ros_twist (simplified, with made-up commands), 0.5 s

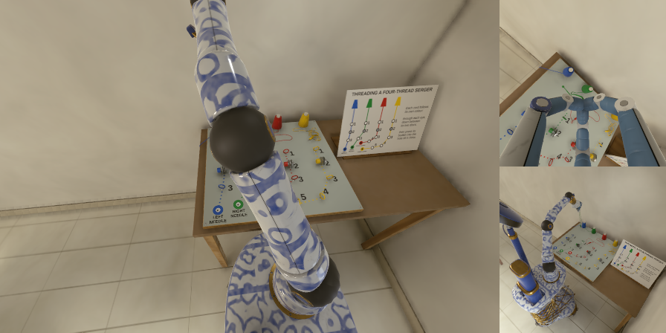R 665 173 1140, 58 1 -82, 23 -96 15, 0, tips 0 -5 135, 6 5 135, -7 4 135. Base. Head -7 51. Camera 15 142 1430, 62 -7 -78, -11 -99 0

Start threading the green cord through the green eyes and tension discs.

twist: {linear: {x: -0.002, y: -0.045, z: 0.002}, angular: {x: 0.00, y: 0.00, z: 0.00}}
gripper: {position: 0.000}
thumb: {thumb_x: 0.000, thumb_y: 0.000, thumb_z: 0.000}
index: {index_x: 0.000, index_y: 0.000, index_z: 0.000}
middle: {middle_x: 0.000, middle_y: 0.000, middle_z: 0.000}
cmd_vel: {linear: {x: 0.000, y: 0.000}, angular: {z: 0.000}}
head: {pan: 0.00, tilt: 0.00}
